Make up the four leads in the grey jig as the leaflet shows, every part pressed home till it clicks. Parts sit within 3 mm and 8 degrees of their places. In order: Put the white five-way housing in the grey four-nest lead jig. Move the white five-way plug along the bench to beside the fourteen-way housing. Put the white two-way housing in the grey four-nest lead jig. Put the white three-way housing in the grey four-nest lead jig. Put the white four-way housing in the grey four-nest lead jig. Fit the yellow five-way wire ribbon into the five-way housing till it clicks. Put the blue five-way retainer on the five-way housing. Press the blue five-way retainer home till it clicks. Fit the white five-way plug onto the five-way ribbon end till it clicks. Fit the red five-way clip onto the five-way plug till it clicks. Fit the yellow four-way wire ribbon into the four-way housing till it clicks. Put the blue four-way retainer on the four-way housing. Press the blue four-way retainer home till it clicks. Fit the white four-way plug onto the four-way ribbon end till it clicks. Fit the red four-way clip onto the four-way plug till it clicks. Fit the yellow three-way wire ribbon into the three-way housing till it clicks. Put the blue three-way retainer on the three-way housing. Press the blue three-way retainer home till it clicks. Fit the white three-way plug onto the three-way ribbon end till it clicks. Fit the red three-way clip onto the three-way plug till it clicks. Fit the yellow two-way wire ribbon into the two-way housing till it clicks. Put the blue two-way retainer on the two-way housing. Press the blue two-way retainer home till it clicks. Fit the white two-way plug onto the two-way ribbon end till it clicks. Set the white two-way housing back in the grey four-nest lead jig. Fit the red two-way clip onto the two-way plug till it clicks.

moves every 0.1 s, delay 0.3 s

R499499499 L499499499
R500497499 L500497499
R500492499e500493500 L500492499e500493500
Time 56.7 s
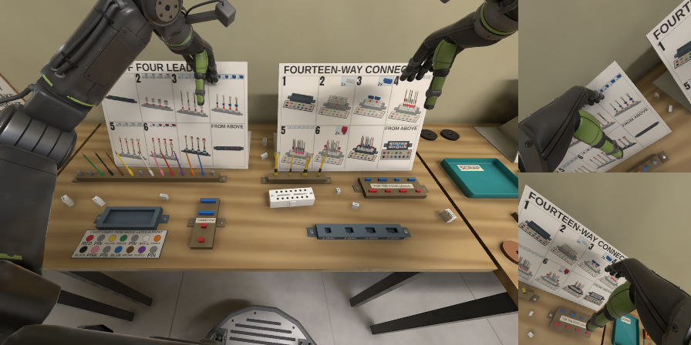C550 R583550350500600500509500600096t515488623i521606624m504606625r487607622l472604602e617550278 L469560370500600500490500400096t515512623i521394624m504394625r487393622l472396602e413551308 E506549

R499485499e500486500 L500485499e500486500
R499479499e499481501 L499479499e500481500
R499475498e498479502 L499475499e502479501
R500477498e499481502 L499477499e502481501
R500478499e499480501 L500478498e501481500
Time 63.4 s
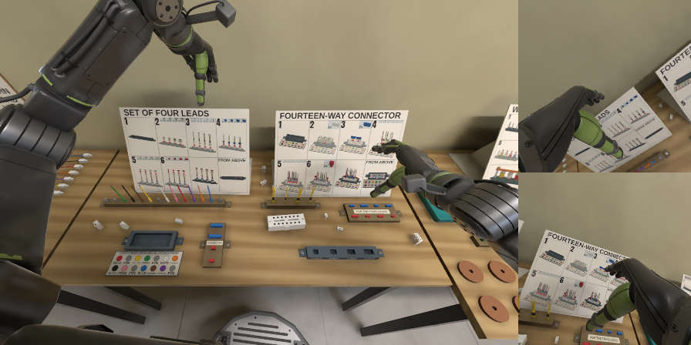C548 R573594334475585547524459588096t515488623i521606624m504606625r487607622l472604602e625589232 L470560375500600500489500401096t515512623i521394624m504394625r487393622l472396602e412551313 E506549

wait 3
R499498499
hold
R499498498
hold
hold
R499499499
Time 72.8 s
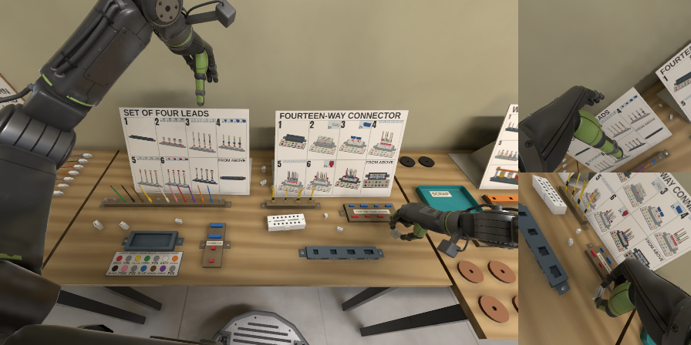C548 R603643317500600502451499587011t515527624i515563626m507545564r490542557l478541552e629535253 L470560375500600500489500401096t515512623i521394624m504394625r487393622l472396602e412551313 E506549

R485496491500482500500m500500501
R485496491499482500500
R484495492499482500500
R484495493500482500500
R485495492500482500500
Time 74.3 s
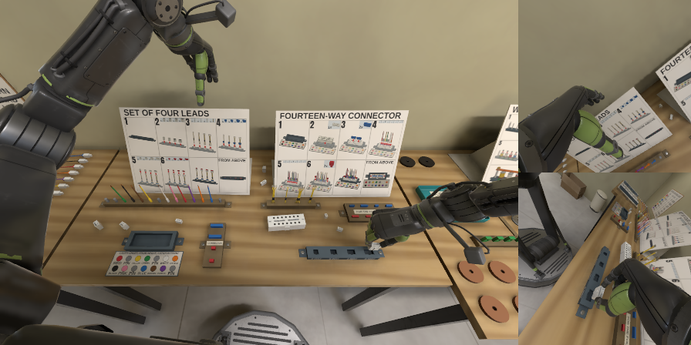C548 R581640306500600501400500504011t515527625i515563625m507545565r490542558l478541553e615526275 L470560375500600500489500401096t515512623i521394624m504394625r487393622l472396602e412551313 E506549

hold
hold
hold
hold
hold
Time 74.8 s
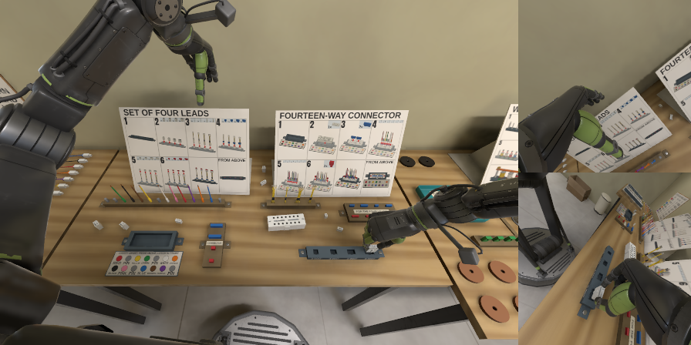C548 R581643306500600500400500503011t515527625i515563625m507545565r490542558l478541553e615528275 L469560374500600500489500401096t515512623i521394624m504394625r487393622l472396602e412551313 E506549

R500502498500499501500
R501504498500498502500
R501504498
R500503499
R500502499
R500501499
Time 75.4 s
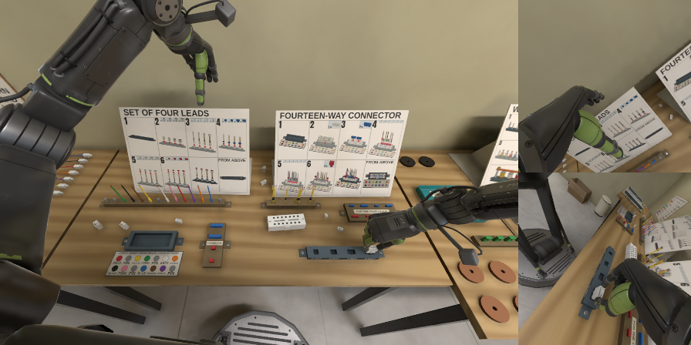C548 R581644306498600500400498501011t515527625i515563625m507545565r490542558l478541553e616530275 L470560375500600500489500401096t515512623i521394624m504394625r487393622l472396602e412551313 E506549

R499501499
R498502499
R499503499e493501509
R500503499e486499516
R499503499e479495521
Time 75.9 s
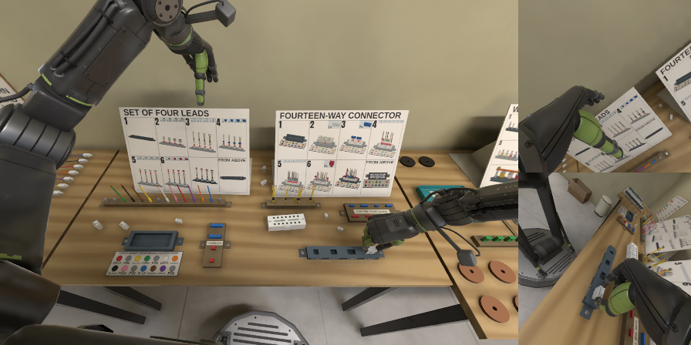C548 R582645306498600500400498501011t515528625i515563625m507545565r490542558l478541553e616531276 L470560374500600500489500401096t515512623i521394624m504394625r487393622l472396602e412551313 E506549

R500501500e475494523
R501500501501500499500e482497516
Re493499506
hold
hold
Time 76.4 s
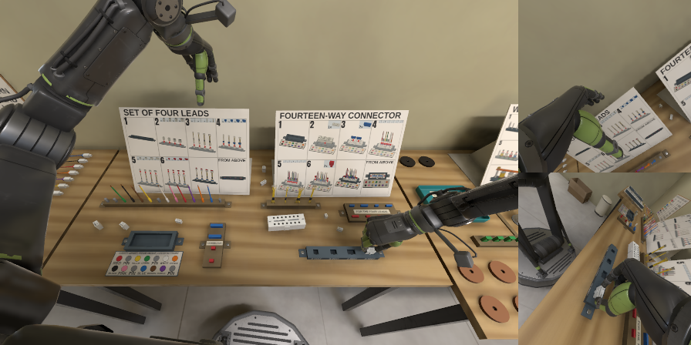C548 R582647306498600500400498501011t515528625i515563625m507545565r490542558l478541553e608530284 L469560375500600500489500401096t515512623i521394624m504394625r487393622l472396602e412551313 E506549

hold
hold
hold
hold
hold
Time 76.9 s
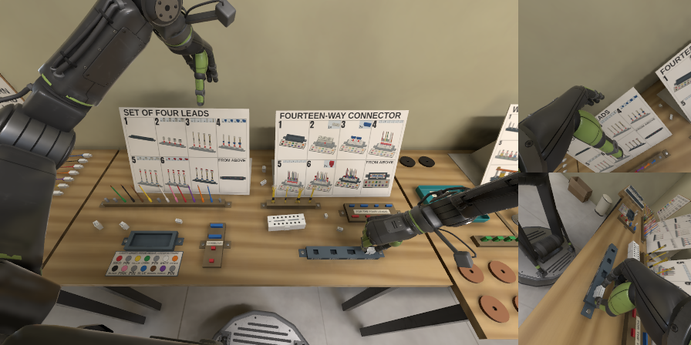C548 R582647306498600501400498501011t516528625i515563625m507545565r490542558l478541553e607529285 L470560374500600500489500401096t515512623i521394624m504394625r487393622l472396602e412551313 E506549

hold
Rt500505499i500495499r500500501
Rt500502500i500498500r500500501
Rt500499500i500501500r500500499
Rt500497500i500503500r500500499
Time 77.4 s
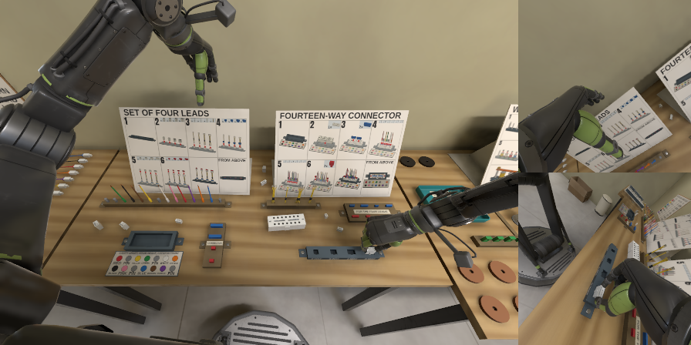C548 R582647306499600501400499501011t516528625i515564626m507545565r490542558l478541553e607529285 L470560374500600500489500401096t515512623i521394624m504394625r487393622l472396602e412551313 E506549

Rt500495500i500505500
Rt500495500i500507500m500499503r500500502l501498502
Rt500498500i500504500m500499504l501498503
Rm500500503r500499506l500499502
Rm500500506l500500502
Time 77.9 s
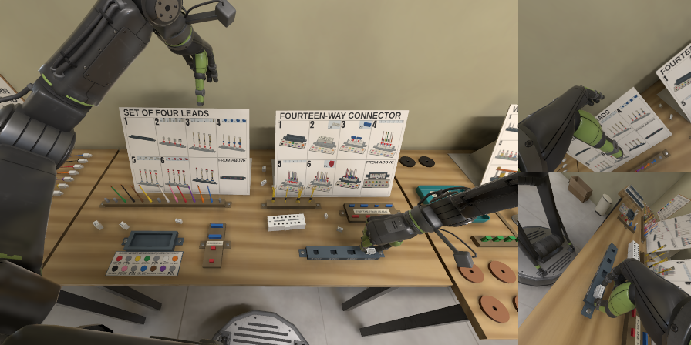C548 R582647306499600501400499501017t515524625i515568626m507545565r490542558l478541553e607529285 L470560374500600500489500401096t515512623i521394624m504394625r487393622l472396602e412551313 E506549

Rr500499505l500500502
Rm500499503r500500502
Rm499500501r500500502l500500502
hold
Rm500500501l500500502
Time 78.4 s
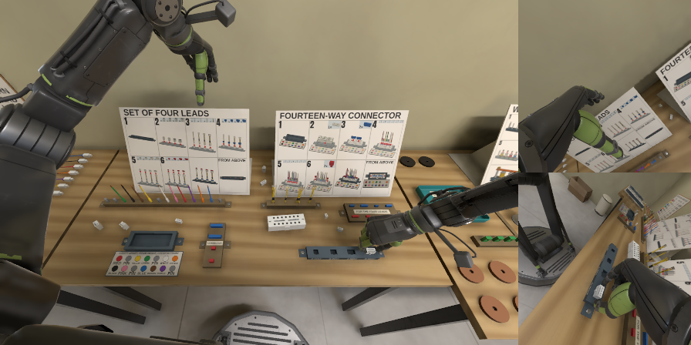C548 R582647306499600501400499501019t515523625i515571626m506543573r490541566l478539558e607529285 L470560374500600500489500401096t515512623i521394624m504394625r487393622l472396602e412551313 E506549

Rl501500501
R499495499l501500501
R499489498499500500500e503494495
R499488498e505494493
hold
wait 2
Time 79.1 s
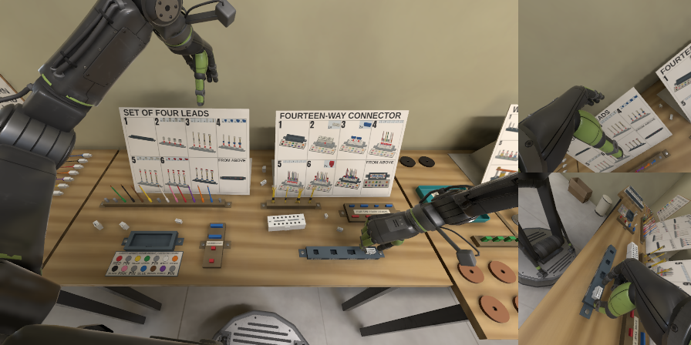C548 R582645306499600500400499501019t515523625i515571626m507543574r490541566l479539559e608528284 L470560374500600500489500401096t515512623i521394624m504394625r487393622l472396602e412551313 E506549

hold
R500498500
R503497500501501500500
R507495501502502499500
R510494502502504498500
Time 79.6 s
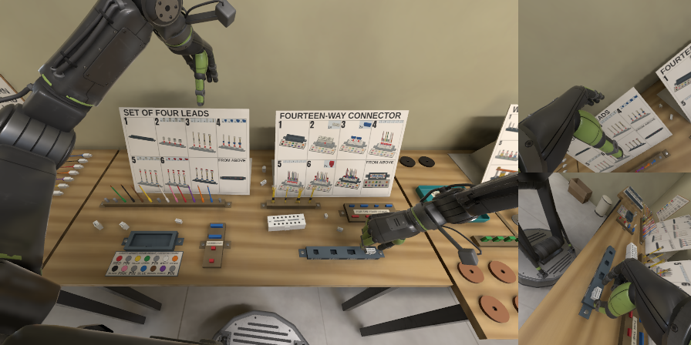C548 R582644306498600500400498501019t515523625i515571626m507543574r490541566l479539559e608527282 L470560375500600500489500401096t515512623i521394624m504394625r487393622l472396602e412551313 E506549

R514493503503505497500
R517491504504506497500
R520489504504508497500
R523487504504509496500
R526486504505510496500
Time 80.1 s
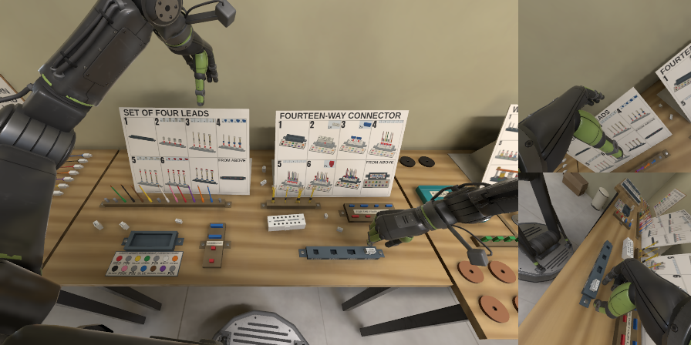C548 R587642307502600504400502508019t515523625i515571626m507543574r490541566l479539559e610525279 L470560374500600500489500401096t515512623i521394624m504394625r487393622l472396602e412551313 E506549

R528485503505511496500
R529484502506512496500
R530484500506513496500
R530485498506514497500
R529485497507515498500
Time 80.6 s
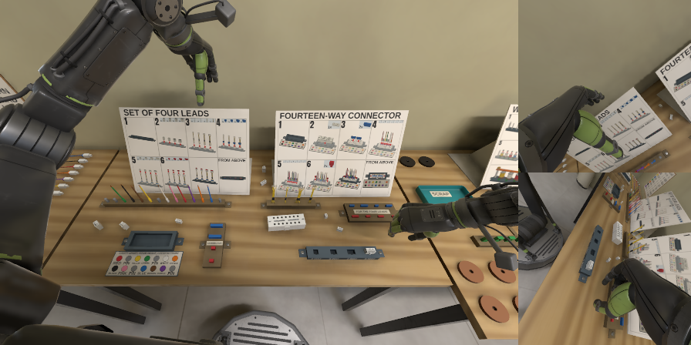C548 R602635310510599511404507527019t515523625i515571626m507543574r490541566l479539559e615519269 L470560374500600500489500401096t515512623i521394624m504394625r487393622l472396602e412551313 E506549

R528486495507516498500
R526488493506517499500
R523491492506517501500
R519494491506517502500
R515498491505517503500
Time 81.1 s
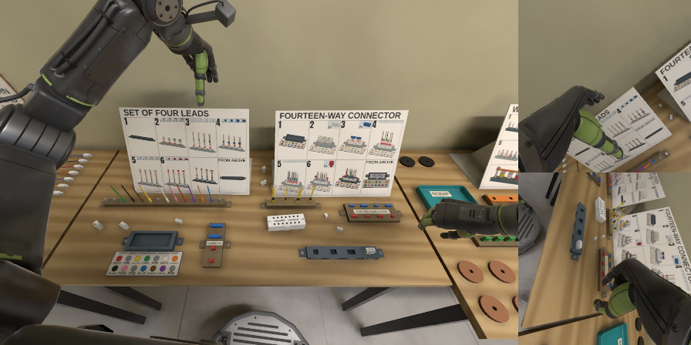C548 R619627309519596520417505556019t515523625i515571626m507543574r490541566l479539559e623515249 L470560375500600500489500401096t515512623i521394624m504394625r487393622l472396602e412551313 E506549

R511501492505516504500e511516469
R505504493505515505500e511521468
R498506495504514507500e510524472
R491509498503513508500e509527477
R485511502503512509500e509532479
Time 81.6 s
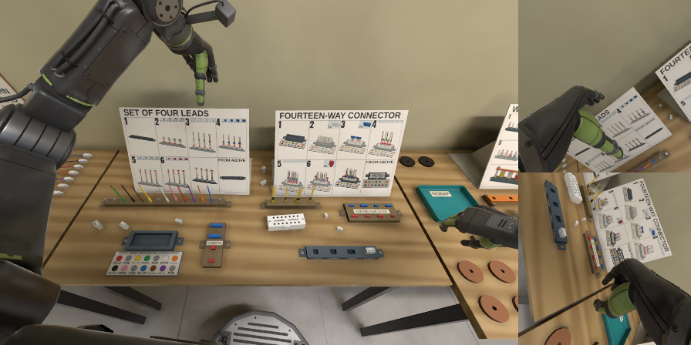C548 R627627306519595523439493579019t515523625i515571626m507543574r490541566l479539559e629523231 L470560375500600500489500401096t515512623i521394624m504394625r487393622l472396602e412551313 E506549

R478512506503510510500e508534483
R472511509502508511500e506535490
R466510512501506511500
R461508516501504511500
R455506518501501511500
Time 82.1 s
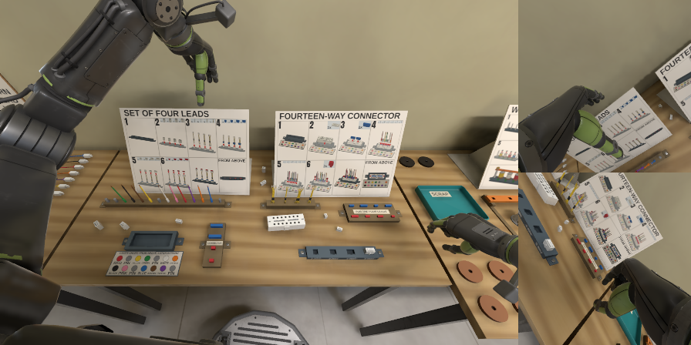C548 R619633308508596525457480588019t515523625i515571626m507543574r490541566l479539559e633536222 L470561375500600500489500401096t515512623i521394624m504394625r487393622l472396602e412552313 E506549

R452502519501499510500
R450498520500498509500
R448495520500496507500e499526521
R447492518500494506500e498518528
R445488518500492505500e497515531
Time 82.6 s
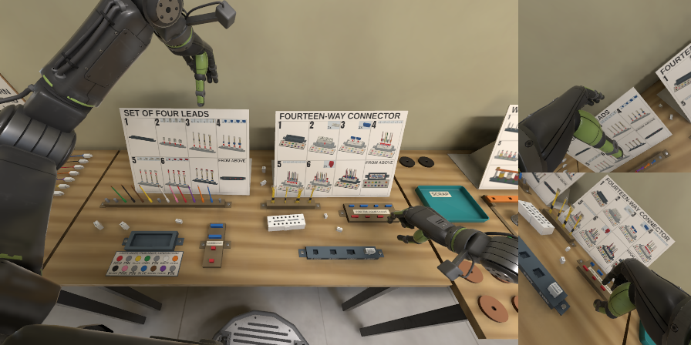C548 R593636319487596526466471589019t515523625i515571626m507543574r490541566l479539559e634558225 L469561375500600500489500401096t515512623i521394624m504394625r487393622l472396602e412552313 E506549

R448486516500491503500e495513532
R454486512500491501500e494507532
R458485509501491499500e494502531
R462485507501491498500e493498531
R466486505500491497500e492495531
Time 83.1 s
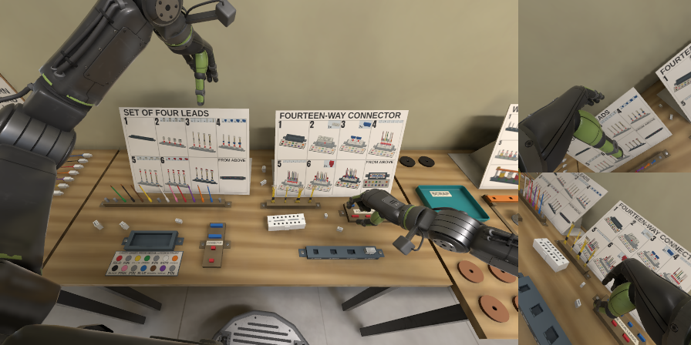C548 R568631327477595523456469584019t515523625i515571626m507543574r490541566l479539559e633565238 L470560375500600500489500401096t515512623i521394624m504394625r487393622l472396602e412551313 E506549

R470486503501491496500e492491529
R473487502501491495500e492489527
R477488501501492494500e492487525
R481489500501492493500e492485523
R485490499501493493500e492485520
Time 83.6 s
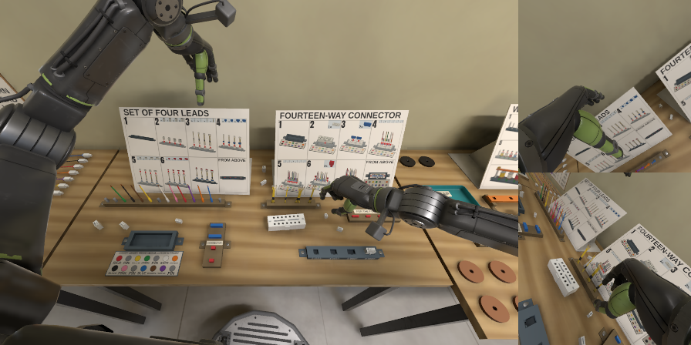C548 R548623331480596520439472574019t515523625i515571626m507543574r490541566l479539559e629562256 L470560375500600500489500401096t515512623i521394624m504394625r487393622l472396602e412551313 E506549

R488490499501494493500e491483519
R490492499502494492500e492483517
R493492499502495493500e493484515
R495493499501496493500e493484512
R496494499501497494500e493484511
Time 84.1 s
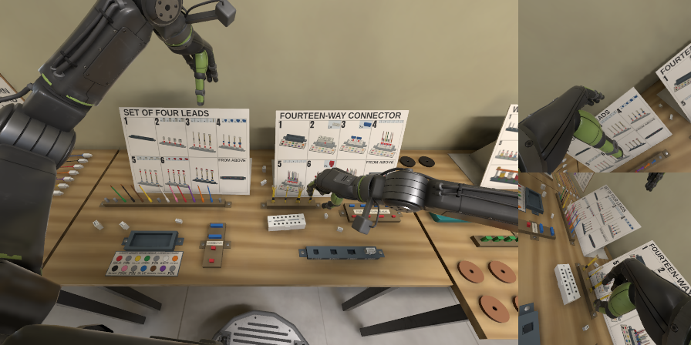C548 R541619331491597521427479565019t515523625i515571626m507543574r490541566l479539559e625553267 L470560375500600500489500401096t515512623i521394624m504394625r487393622l472396602e413551313 E506549

R497495499501497494500e494487509
R499496499501497495500e496489506
R499495499501498496500e495489506
R500496499501499497500
R500498499500499498500
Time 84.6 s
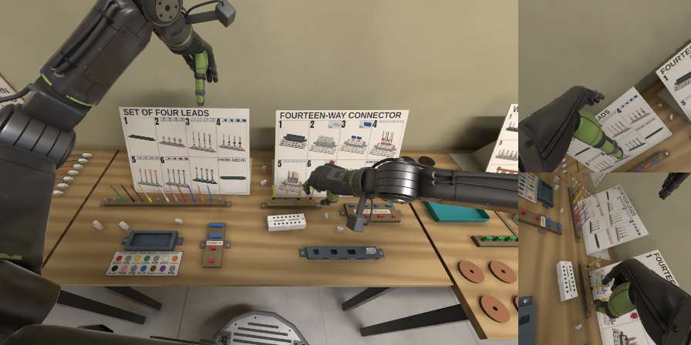C548 R540616331500598522421487560019t515523625i515571626m507543574r490541566l479539559e622547271 L470560374500600500489500401096t515512623i521394624m504394625r487393622l472396602e413551313 E506549

R500498499500500498500
R500499499500500499500
hold
hold
R489500504502504500500t500506500i500493500
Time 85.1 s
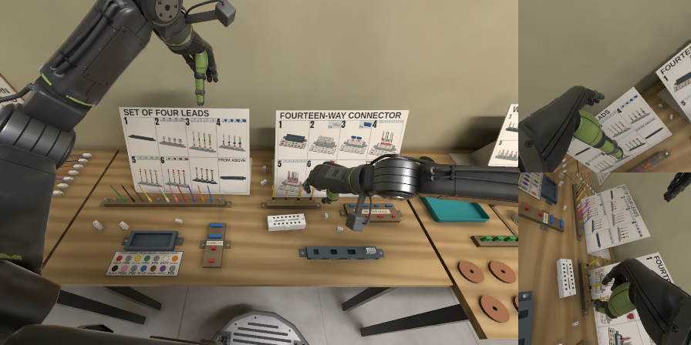C548 R540615331504597523420490558019t515523625i515571626m507543574r490541566l479539559e621543273 L470560375500600500489500401096t515512623i521394624m504394625r487393622l472396602e413551313 E506549

R478502510503509501500
R467503516505513501500t500506500i500493500
R461502520506515501500t500504499i500495499
R457501521507516501500t500502500i500499500e457522539
R456501520508517501500e453520537
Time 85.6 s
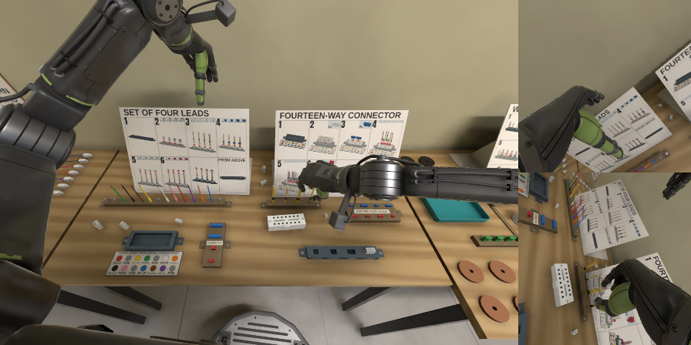C548 R534616335506597525425488565011t515528625i515565626m507543574r490541566l479539559e618547277 L470560375500600500489500401096t515512623i521394624m504394625r487393622l472396602e412551313 E506549

R456500519508517501500i500501500e446519534
R456500520507517500500e442517530
R457501520507517499500e439516525
R461505519507516499500e439517518
R476518516506512499500e457520508
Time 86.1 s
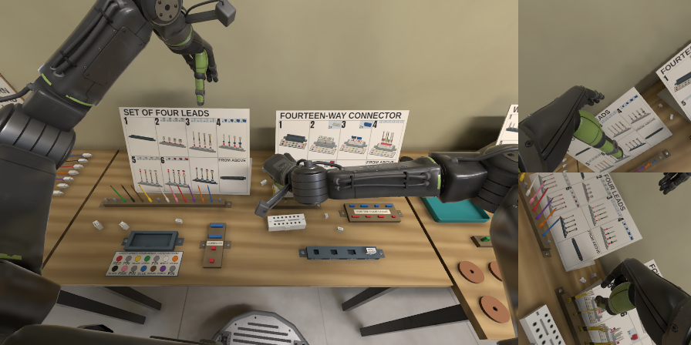C548 R511617346513593534449477583008t515530625i515563626m507543574r490541566l479539559e596558296 L470560374500600500489500401096t515512623i521394624m504394625r487393622l472396602e413551313 E506549

R493532513504507499500e475521501
R504536510
R508532508501501500500
R507525507
R506520507
